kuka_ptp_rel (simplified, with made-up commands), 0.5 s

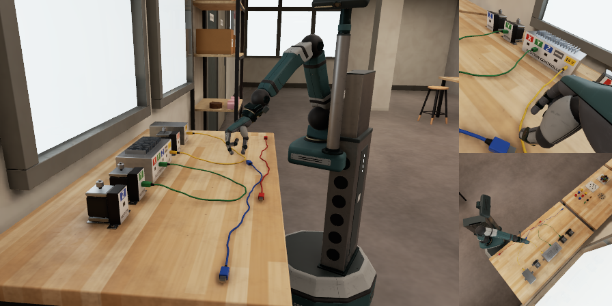R joints -71 11 120 8 34, 208 517 47, -26 27 -93, 72 70 0, 16, tips 15 25 125, 15 69 125, 6 43 74. Torso joints 476. Base. Camera -463 1649 439, 51 -81 -29, -85 -53 1

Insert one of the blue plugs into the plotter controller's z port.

PTP_REL {A1 -3.35, A2 -0.41, A3 3.53, A4 -3.05, A5 0.01}
GRIP(10.7)
SET_thumb({thumb_x 0.2, thumb_y 2.3, thumb_z 0.0})
SET_index({index_x 0.1, index_y -2.6, index_z 0.0})
SET_middle({middle_x 0.1, middle_y -0.1, middle_z 0.7})
